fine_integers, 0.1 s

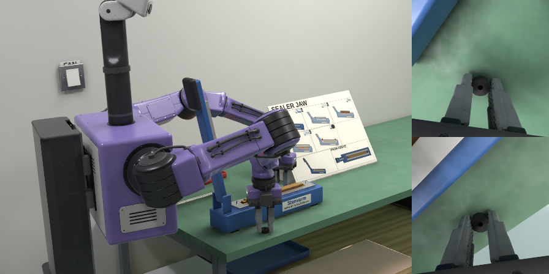R 457 52 20, 0 0 -100, 96 -28 0, 22. L 656 329 20, 0 0 -100, -69 72 0, 24. Base. Camera -284 -1479 736, 34 91 -25, 93 -36 -5
45676,5197,2050,-25116,-18845,-10,2218,65604,32862,1972,11737,-29114,40,2369,0,0,0

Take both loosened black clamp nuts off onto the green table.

45689,5208,2034,-25121,-18847,-14,5618,65629,32845,1844,11863,-29060,41,5569,-2,0,1
